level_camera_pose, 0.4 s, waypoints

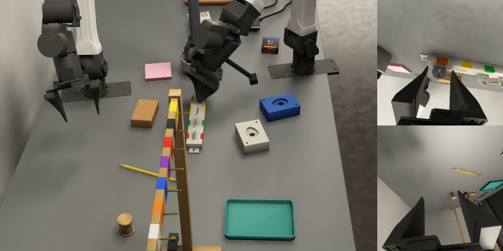R -305 914 1180, 18 84 -51, 98 -9 19, 75. L -19 1008 1366, -61 79 5, -9 0 -100, 51. Camera 1046, -3 63 77, 100 5 0
R424729545518584449598491519075 L495752592439579505491500400051

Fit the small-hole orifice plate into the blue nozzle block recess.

L495753592439579505491500400051
